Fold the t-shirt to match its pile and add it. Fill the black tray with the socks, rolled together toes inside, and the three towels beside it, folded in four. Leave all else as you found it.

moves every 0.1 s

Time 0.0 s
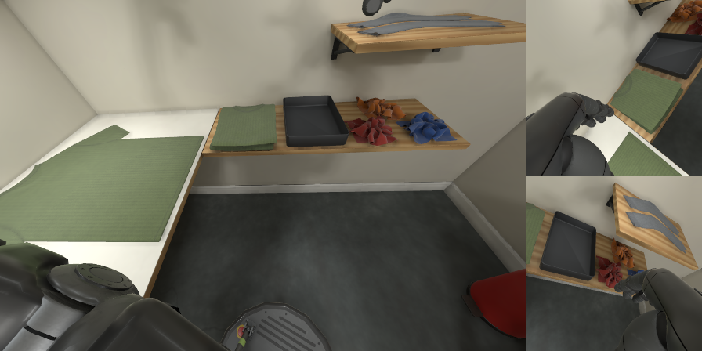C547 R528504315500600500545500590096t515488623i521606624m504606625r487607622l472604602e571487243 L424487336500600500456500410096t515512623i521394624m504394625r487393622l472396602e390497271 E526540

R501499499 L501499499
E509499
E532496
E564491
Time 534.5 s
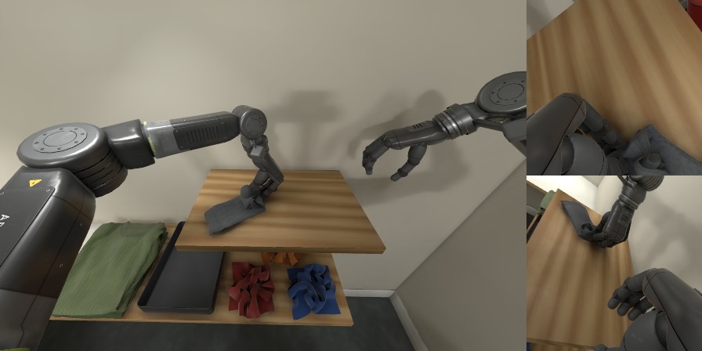C535 R574563340488599505407487535044t515517625i521577625m504576626r488577622l472579609e626555269 L497589348464593494408464485004t514469626i522451625m504449626r487452622l472451609e425536310 E500535

hold
Li501513495
hold
hold
Lt504471490
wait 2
L497498499500500498500
L495496499501499496500
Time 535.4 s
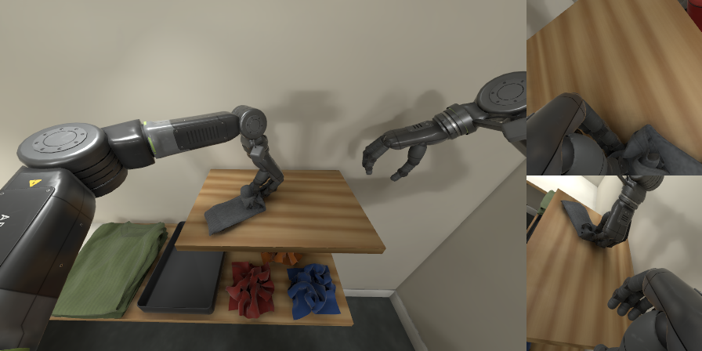C535 R574563340488599505407487535044t515517625i521577625m504576626r488577622l472579609e626555269 L497589348465593494408464485004t513469626i517452625m504449626r487452622l472451609e425536310 E500535

L493493498501498494500
L492491497502497492500
L492489497502497492500
L492490497502497492500
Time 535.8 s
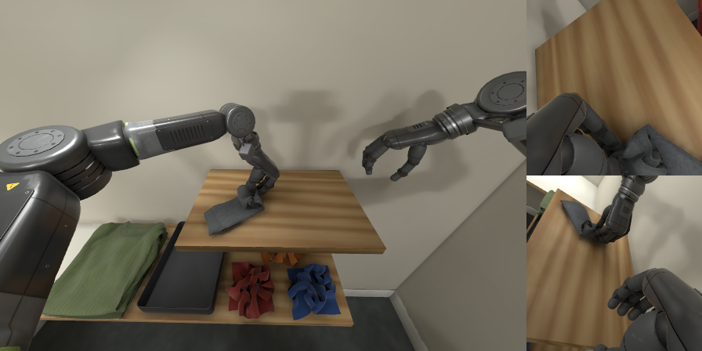C535 R574563340488599505407487535044t515517625i521577625m504576626r488577622l472579609e626555269 L495586348474596495406473481004t513469626i517451625m504449626r487452622l472451609e418537308 E500535

L492490496501497492500
L491491496501497492500
L491492496502497492500
L491492496502496493500e481499491
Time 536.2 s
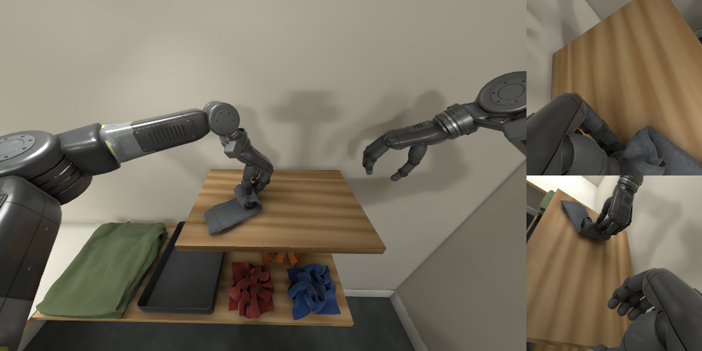C535 R574563340488599505407487535044t515517625i521577625m504576626r488577622l472579609e626555269 L493583347485599496404484477004t513469626i517451625m504449626r487452622l472451609e410538305 E500535

L491493495502495493500
L491493495502495493500
L491493494502495493500
L490493493502495494500
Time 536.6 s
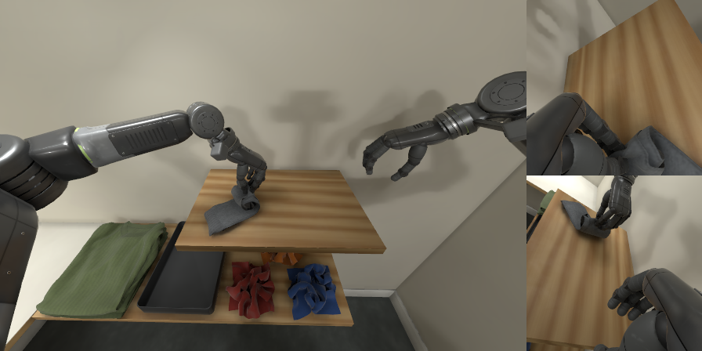C535 R574563340488599505407487535044t515517625i521577625m504576626r488577622l472579609e626555269 L490580345494600498405494470004t513469626i517451625m504449626r487452622l472451609e402538302 E500535

L490494493502495494500
L490494493503495494500
L491495493502496494500
L492495493502496495500
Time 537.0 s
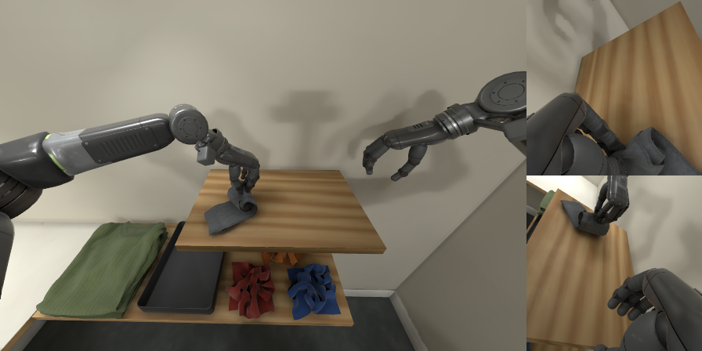C535 R574563340488599505407487535044t515517625i521577625m504576626r488577622l472579609e626555269 L487579343501600501407502464004t512469626i517451625m504449626r487452622l472451609e395539297 E500535

L493497494501497496500m500507496
L495498495501498497500
L497498497
hold
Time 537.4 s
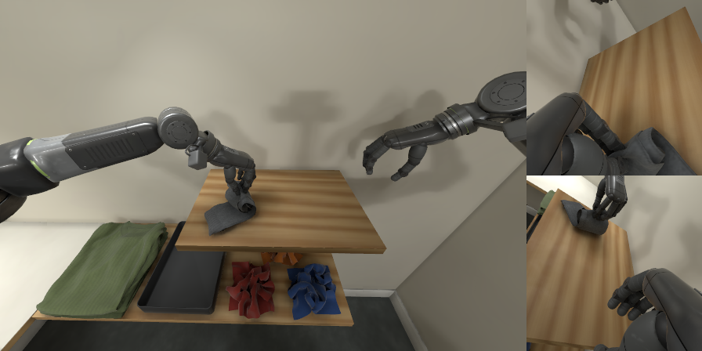C535 R574563340488599505407487535044t515517625i521577625m504576626r488577622l472579609e626555269 L485578342507600503408507461003t512469626i517451625m504449626r487452622l472451609e392540295 E500535

hold
hold
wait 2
L497499498501499498500
L495499496501499497500
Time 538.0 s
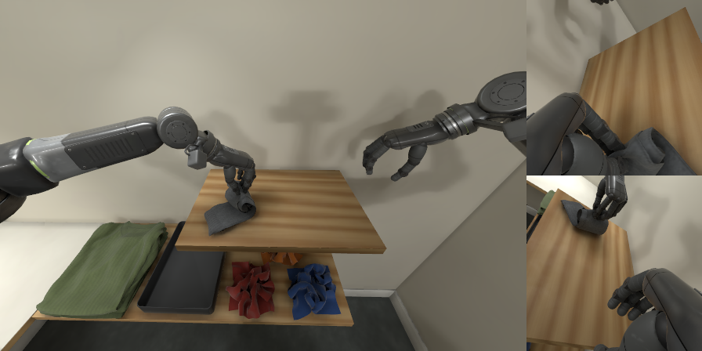C535 R574563340488599505407487535044t515517625i521577625m504576626r488577622l472579609e626555269 L485578342507600503408508461003t512468626i517451625m504449626r487452622l472451609e391540294 E500535

L492500495502499496500
L490500494503498495500
L489501493503498494500
L490500492503498493500
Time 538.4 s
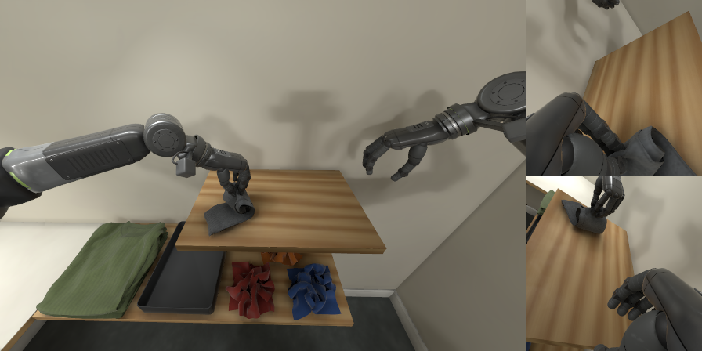C535 R574563340488599505407487535044t515517625i521577625m504576626r488577622l472579609e626555269 L482578340513599507410515459003t512468626i517451625m504449626r487452622l472451609e386543290 E500535

L491501493503498493500
L491501493503498494500
L491501493502498494500
L491500493503498494500
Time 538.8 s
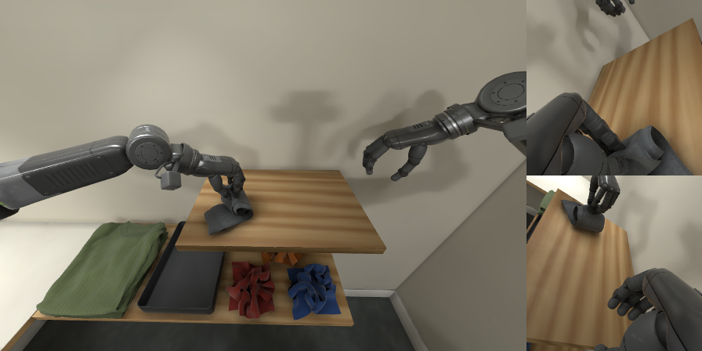C535 R574563340488599505407487535044t515517625i521577625m504576626r488577622l472579609e626555269 L479578338522597511413524457003t512468626i517451625m504449626r487452622l472451609e380546285 E500535

L491501493503498494500
L491501493503498494500
L491502493502498494500
L491502493503499495500
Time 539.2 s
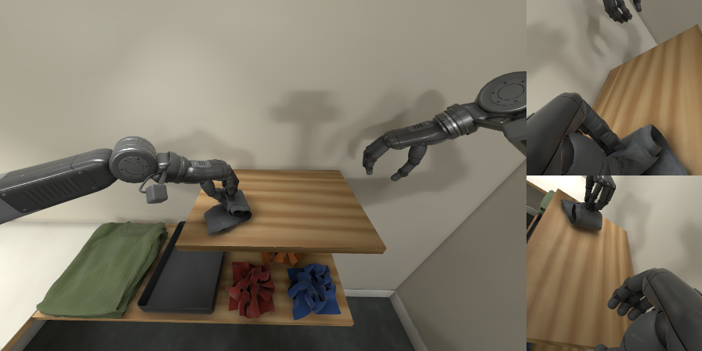C535 R574563340488599505407487535044t515517625i521577625m504576626r488577622l472579609e627555269 L476579336529594515416533456003t512468626i517451625m504449626r487452622l472451609e375549279 E500535

L492503493503499495500
L492503493503499495500
L492504493502499495500
L492504493502499495500
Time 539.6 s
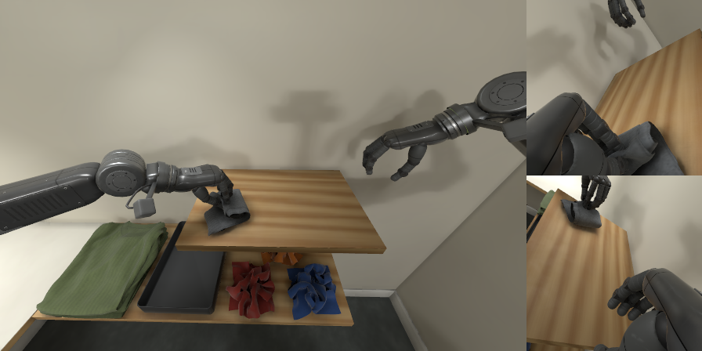C535 R574563340488599505407487535044t515517625i521577625m504576626r488577622l472579609e627555269 L474581334535592519420540456003t512468626i517451625m504449626r487452622l472451609e371553273 E500535

L492504493502499495500
L492504493503499496500
L492504494503499496500
L493505494
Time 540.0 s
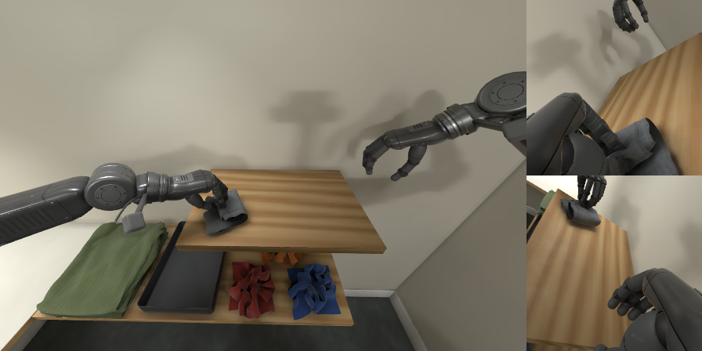C535 R574563340488599505407487535044t515517625i521577625m504576626r488577622l472579609e627555269 L471582332540589523423547457003t512468626i517451625m504449626r487452622l472451609e368555267 E500535

L493504495501500497500
L494504496501500498500
L496503497501500498500
L497502497
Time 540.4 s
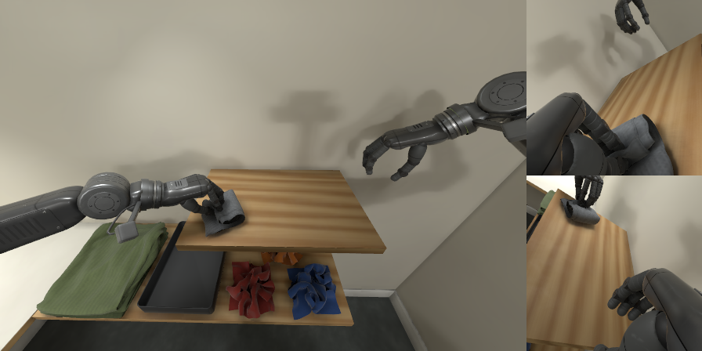C535 R574563340488599505407487535044t515517625i521577625m504576626r488577622l472579609e627555269 L469584330543587524424549457003t512468626i517451625m504448626r487452622l472451609e366557264 E500535

hold
hold
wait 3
L500499500
hold
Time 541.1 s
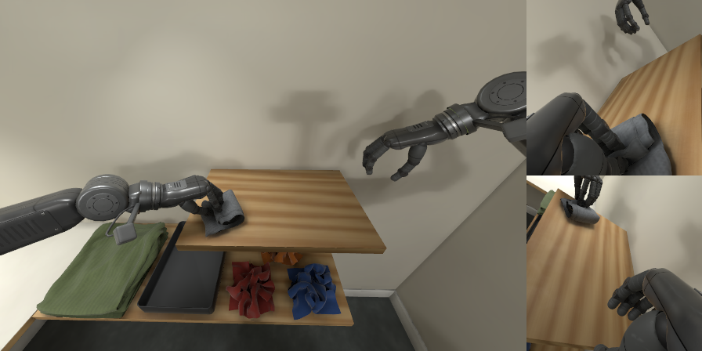C535 R574563340488599505407487535044t515517625i521577625m504576626r488577622l472579609e627555269 L469584330543587524424550457003t512468626i517451625m504448626r487452622l472451609e366557263 E500535

hold
hold
L500499499497500505500t504477493i503510496m501503498r500497501l499496501e502492506
L501498499494500510500t503500499i504491502m500483502r499482504l496481503
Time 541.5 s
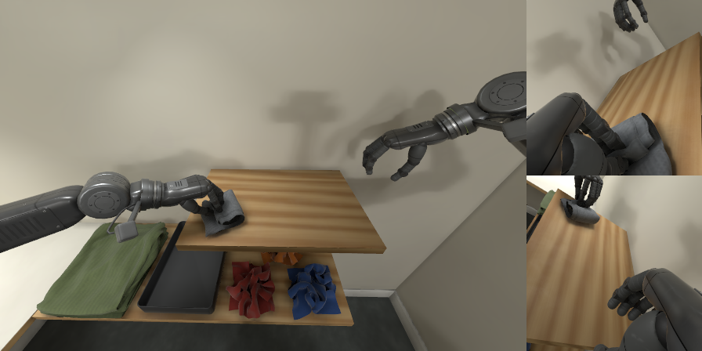C535 R574563340488599505407487535044t515517625i521577625m504576626r488577622l472579609e627555270 L469584330540589522422546456004t513467626i520450626m504447626r487450622l471449610e367556264 E500535

L501497499493500514500t502526500i503460502m500468501r499459502l499466501
L500498499492500514500t502537499i500458501m500460499r499461500l500461497
L500498500492500514500t501535498i499467498m500470497r501470497
L500497500492500514500t500517498i500483497m500484498r502487497l502487496
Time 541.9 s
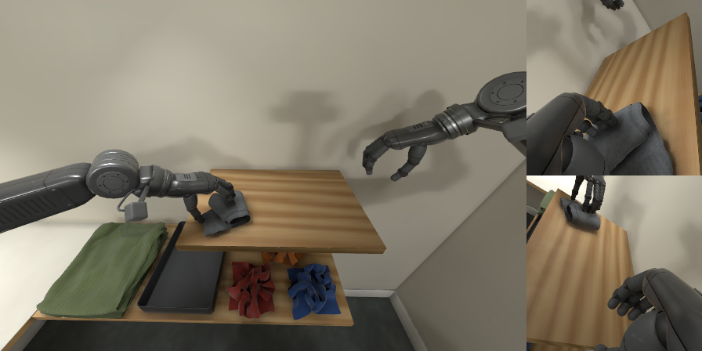C535 R574563340488599505407487535044t515517625i521577625m504576626r488577622l472579609e627555269 L468584330522597512416525453079t515502625i521408627m504406626r486407623l470408608e370551271 E500535

L500496499493500514500t500505499i500493498r502493498l502493497
L499495499493500513500l502495498
L500494499494500512500
L501493499494500511500
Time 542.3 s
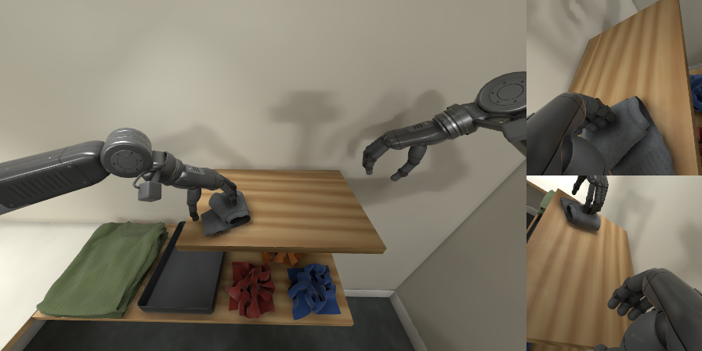C535 R574563340488599505407487535044t515517625i521577625m504576626r488577622l472579609e627555269 L468583330507600504413508451086t515504624i521403625m504403626r488403622l472403606e375545279 E500535

L502491500495500509500
L502489501496500507500
L503487502497500506500e513484511
L504488501497500506500
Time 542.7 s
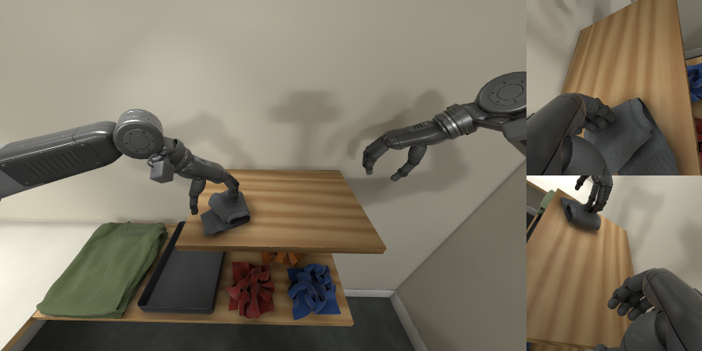C535 R574563340488599505407487535044t515517625i521577625m504576626r488577622l472579609e626555269 L468579330494600497413494451086t515504624i521403625m504403626r488403622l472402606e381540284 E500535

L503490501498500505500
L502493501498500503500
L501495501
L501496500500500499500
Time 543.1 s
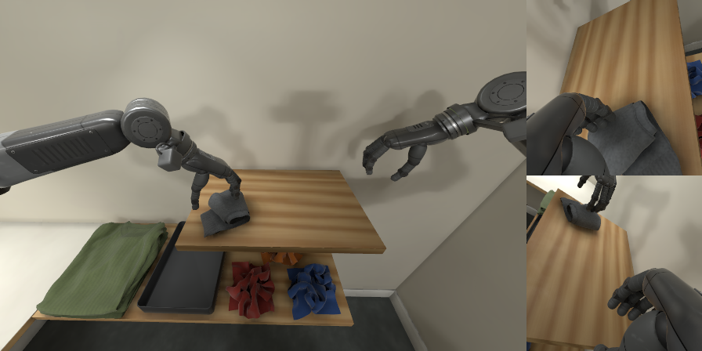C535 R574563340488599505407487535044t515517625i521577625m504576626r488577622l472579609e626555269 L469576331491599495413489451086t515504624i521403625m504403626r488403622l472402606e384537287 E500535

L501496500
L501496500501500498500
L501497500
L501497500501500499500
